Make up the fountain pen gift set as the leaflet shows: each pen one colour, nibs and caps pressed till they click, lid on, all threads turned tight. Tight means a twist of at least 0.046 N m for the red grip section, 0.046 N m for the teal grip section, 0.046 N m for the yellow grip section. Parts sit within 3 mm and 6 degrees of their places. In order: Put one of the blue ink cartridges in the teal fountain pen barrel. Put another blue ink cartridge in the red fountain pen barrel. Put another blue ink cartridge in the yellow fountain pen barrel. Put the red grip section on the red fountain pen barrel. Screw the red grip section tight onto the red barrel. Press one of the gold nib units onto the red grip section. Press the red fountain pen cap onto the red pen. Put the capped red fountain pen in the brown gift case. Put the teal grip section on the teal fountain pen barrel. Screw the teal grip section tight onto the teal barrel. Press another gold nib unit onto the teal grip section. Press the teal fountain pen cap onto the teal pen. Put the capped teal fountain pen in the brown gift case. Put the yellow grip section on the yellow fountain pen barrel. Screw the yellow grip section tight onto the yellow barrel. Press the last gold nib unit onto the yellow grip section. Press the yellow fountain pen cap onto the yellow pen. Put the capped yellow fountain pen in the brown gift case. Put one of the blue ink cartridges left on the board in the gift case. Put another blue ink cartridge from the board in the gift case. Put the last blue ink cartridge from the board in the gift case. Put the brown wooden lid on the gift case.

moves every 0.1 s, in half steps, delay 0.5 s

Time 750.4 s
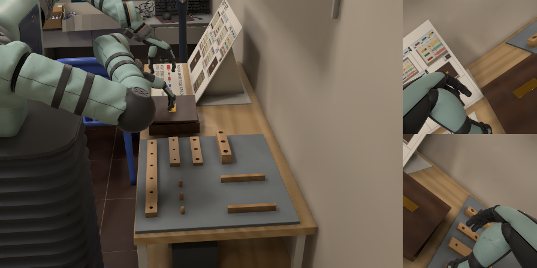C530 R466640532501599514600499498062t513502604i520576605m505577606e462606455 L466638594506598479401503486036t513494605i512427605m505464562e382577643

R528538521t500501500i500499500m500498500 L516544500503504503500i500497500m500500501
R511532507t500505500i500497500m500497500 L504532499
R499518498t500498500i500499500m500499500 L497516497
R496504498i499500500 L496500498502500499500
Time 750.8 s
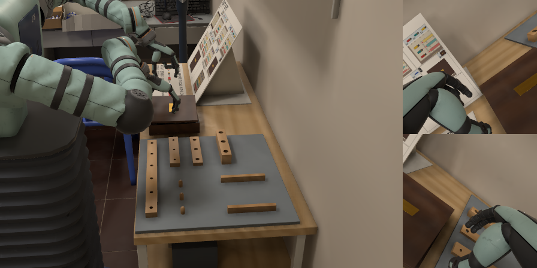C530 R472646537499599515600502495053t513507604i520572605m505573606e460609458 L470645595502598482401500489031t513492605i513432605m505463562e386586642

Ri500501500
hold
R499498498 L500500497
R499506498503502500500 L499506496
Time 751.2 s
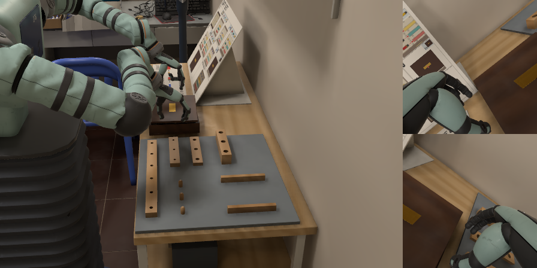C530 R476654540498599516600503494047t513511604i520570605m505570605e459612459 L472654595500598483400499490032t513491605i513430605m505463563e388593641

R498514501504502499500 L499512496
R498516504 L498516494
R498516504 L498514491
R497508505 L499508490
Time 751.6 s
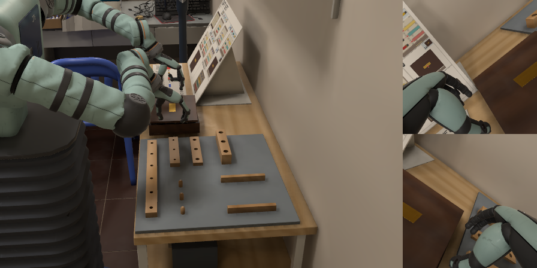C530 R476654540498599516600503494050t513508604i520571605m505570605e459612459 L472654595501599483400499490032t513491605i513429605m505463563e388594641

R498502507 L501500489
R497498508 L500498487
R497496508 L498498489
L498496491i499500500
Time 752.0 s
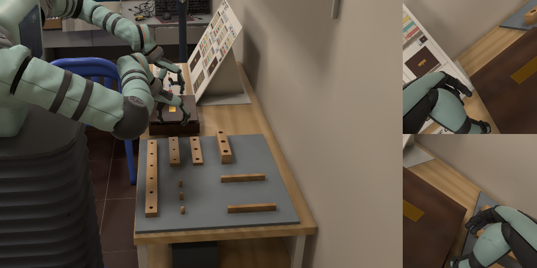C530 R476658541499598518600503493050t513508604i520571605m505570605e458614460 L472658594501599483400499490032t513491605i513429605m505463563e388597640

L498496494500500500500t503501500
Rt504499501
Lt505501499
Rt505499501 L498496494i501501500
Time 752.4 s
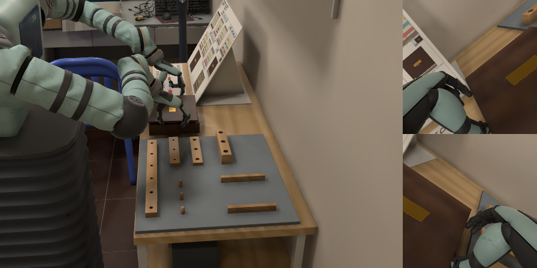C530 R476658543499598518600503493050t510508604i520571605m505570605e457614462 L472658592501599483400499491032t510491605i513429605m505463563e389599639

R499496498500498500500t506499500 L496496493500498500500t506501500
R502496499500496500500 L495496491499496498500i502501500
R505496496502494499500t507499500i502499500 L494496490499494498500t507501500
R505496496502492499500 L494498490499492498500
R502498499 Lt507500500i502500500
R499498498t507500500 L498498491t507500501
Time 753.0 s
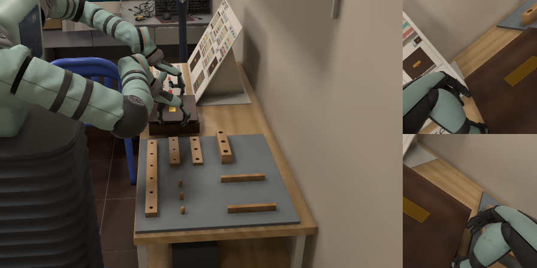C530 R476658543499598518600503493050t510508605i519571605m505570605e457614462 L472658592501599484400499490032t510492604i512429605m505463563e389599639

R497498500t508500500 L498500494t507500501
R496500501i501500500 L498502494t508500501i501499501
R496500501
R497498500 L498500494
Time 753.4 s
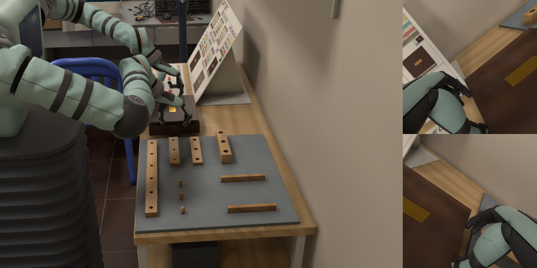C530 R477658542498598518600502498050t511508604i520570605m505570605e458613460 L471658591502599483401500486033t511493604i512430605m505463563e388600639

R498498501t508499500 Lt508500500
Lt505499500
Lt502495500i500504500m500500499
Lt502490499i500508499m500500497
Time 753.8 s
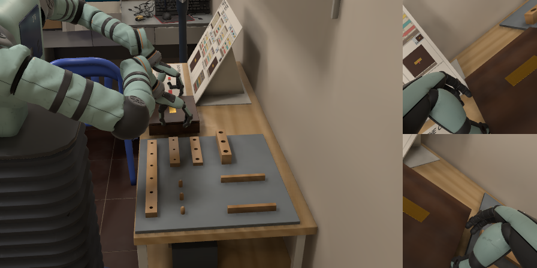C530 R477659542498598518600502498050t512508604i520570605m505570605e458613460 L471659591502599483401500486033t511492604i513430605m505463563e388601639

Lt502488499i500510499
R497496497t508500501 L496502498t503492500i501509499m500500497
R498496494 L497498503t503498500i501503500m500500497
R499496490 L497496505t503502500i501498500
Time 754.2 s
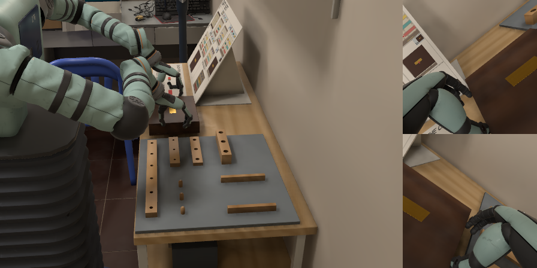C530 R477659542498598518600502498050t512508604i520571605m505570605e458613460 L471659591503599483401500486032t511492604i513430606m505463563e388601639

R500496487i499500500 L497496508t502504500i500496500m500500497
R500494487t503500500e505492493 L497494508t501504500i500496500m500500499
R501490489t499500500 L497490508t500506500i500495500m500500505
R499472490t494500499 L497472508i500495500
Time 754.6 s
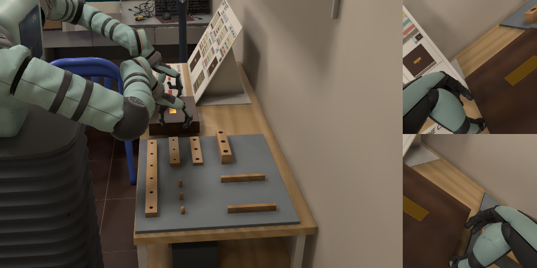C530 R477659542498598518600502498050t515508605i521570605m505570605e458613459 L471659592502598483401500486020t511483604i513438605m505463559e388601639

R498472491t494500499 L497472503
Rt495500499
R499496498 L499494498
Rt499500500 L499496498
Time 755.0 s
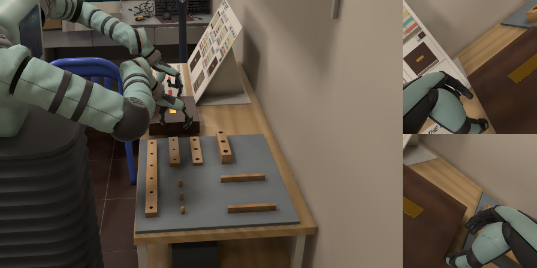C530 R477659539498598518600502498050t519508605i520570605m505570605e459612457 L471659594502598483401500486027t513488604i513433605m505463558e387599639

R497490497t499497500i500504500m500504500 L497492497t500503500i500498500
R496470495t500494500i500506500m500507500 L496470498t500507500i500494500
R492452491m500506500 L489448499
R476442478 L472436501
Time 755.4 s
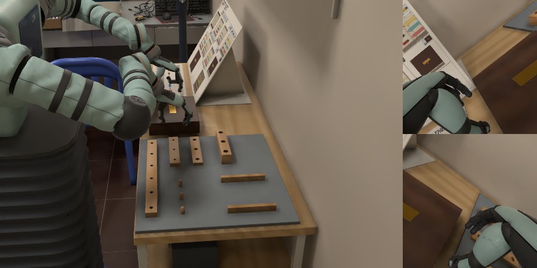C530 R477655539498598518600502498050t513508604i520570605m505570605e459611456 L471655594502598483401500486032t513491604i513429605m505463562e387596640

R461440467 L457432505
R457444466 L453436506
R463454469e511476488 L459446504
R472464477 L467458502
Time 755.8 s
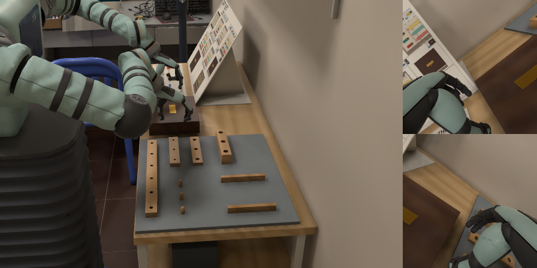C530 R477650538498598518600502498060t513504604i520575605m505576605e460610455 L470649595502598483401500486039t513496604i513425605m505463562e386591641

R481476484 L477470501
R492486491
R496494495 L496494498
hold
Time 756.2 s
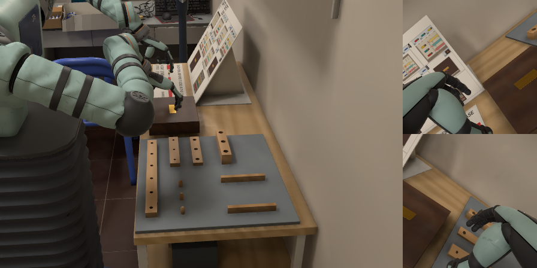C530 R468638531499598519600502498062t513502604i520576605m505576605e462606451 L461636596503599483401500486041t513498604i513424605m505463562e380569642

hold
hold
hold
hold
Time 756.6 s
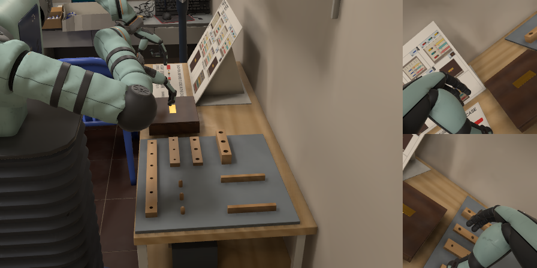C530 R466635529498598518600502498062t513502604i520576605m505576605e463603451 L458633596502598483401500486041t513498604i513424605m505463562e379559641

hold
hold
hold
hold
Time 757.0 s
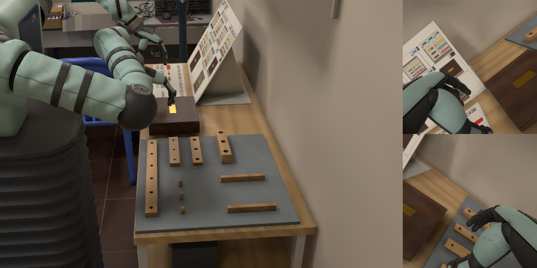C530 R466635529498598518600502498062t513502604i520576605m505576605e463603451 L458633596502598483401500486041t513498604i513424605m505463562e379559641

hold
hold
hold
hold
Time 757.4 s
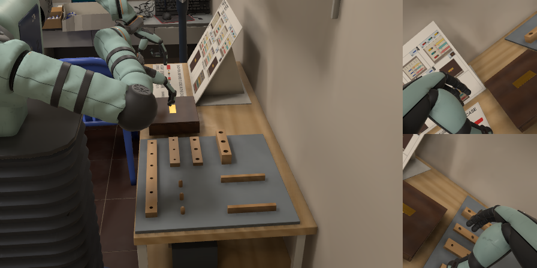C530 R466635529498598518600502498062t513502604i520576605m505576605e463603451 L458633597502598483401500486041t513498604i513424605m505463562e379559641

done
